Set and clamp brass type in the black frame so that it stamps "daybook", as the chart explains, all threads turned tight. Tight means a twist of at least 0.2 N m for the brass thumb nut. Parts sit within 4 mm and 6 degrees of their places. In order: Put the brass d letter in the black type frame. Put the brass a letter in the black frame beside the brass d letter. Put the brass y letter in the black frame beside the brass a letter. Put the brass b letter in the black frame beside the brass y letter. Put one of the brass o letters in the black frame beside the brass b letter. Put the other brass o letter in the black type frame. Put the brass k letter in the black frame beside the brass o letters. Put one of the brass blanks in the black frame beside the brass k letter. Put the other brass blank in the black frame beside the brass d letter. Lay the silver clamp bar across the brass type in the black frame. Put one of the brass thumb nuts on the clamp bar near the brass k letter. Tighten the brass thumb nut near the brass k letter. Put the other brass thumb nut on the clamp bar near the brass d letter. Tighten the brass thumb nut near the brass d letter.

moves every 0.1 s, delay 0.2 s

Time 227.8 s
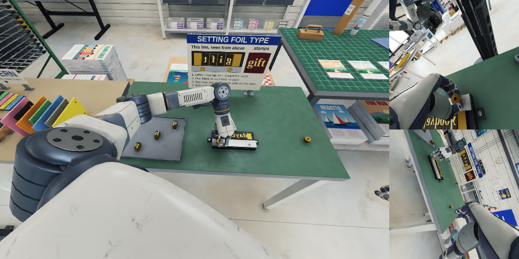C554 R630610264534591526459490591096t515488623i521606624m504606625r487607622l472604602e603598159 L527650344500600500471500596017t520468624i525437626m506437626r490457556l478458551e449595341 E537554

Lt501501500i500498500m500500499
Lt500503500i500496500m500498500
Lt500505500i500495500m500496500
Lt497508500i499494499m501495499r500502504l500501504
Lt496505500i499497500m501496499r500501504l500501503
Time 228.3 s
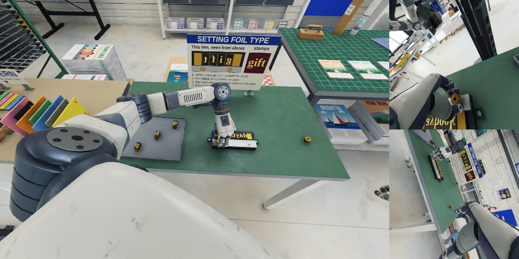C554 R630610264534591526459490591096t515488623i521606624m504606625r487607622l472604602e603598159 L527650345500600500471500596024t521471624i525432626m505433626r490457556l478458551e449595341 E537554

Lt495503500i499500500m501497499r500502507l501502506
Lt497500500m501500500l500501503
Lt498500500m500501500r500500503l500500503
L500499500r500500502l500500502
L500496500r500500502
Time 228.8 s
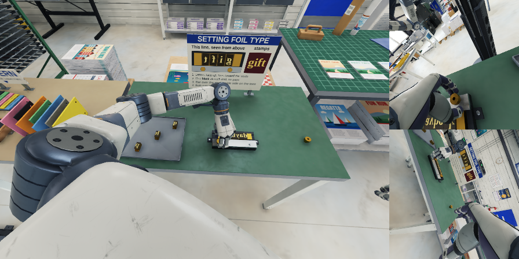C554 R630610264534591526459490591096t515488623i521606624m504606625r487607622l472604602e604598159 L527650345500600500472500596031t516476624i524430626m507429625r490459563l478460557e449595341 E537554

L500493500
L500489500r500500502l501500501
L500487500
L500488500e499493504
L500490500
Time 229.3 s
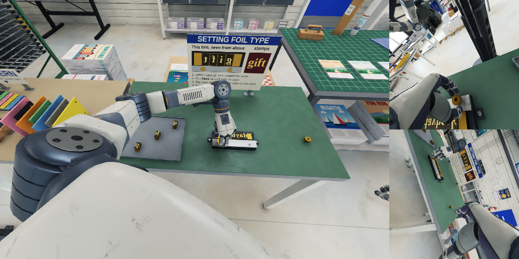C554 R630610264534591526459490591096t515488623i521606624m504606625r487607622l472604602e604598159 L527646345500600500472500596031t515476624i524430626m506430625r490459566l479461559e448594342 E537554

hold
L501497500
hold
hold
hold
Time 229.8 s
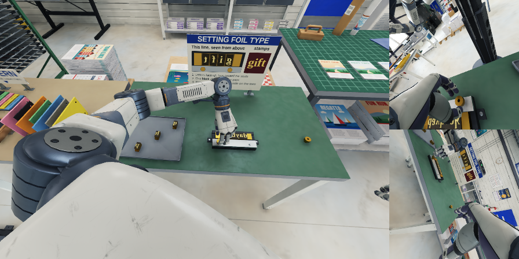C554 R630610264534591526459490591096t515488623i521606624m504606625r487607622l472604602e604598159 L527644345500600500472500596031t515476624i524430626m506430625r490459566l479461559e448592342 E537554

B500500499
B500500490
B500500474
L500500500 B500500456
B500500443
B500500436
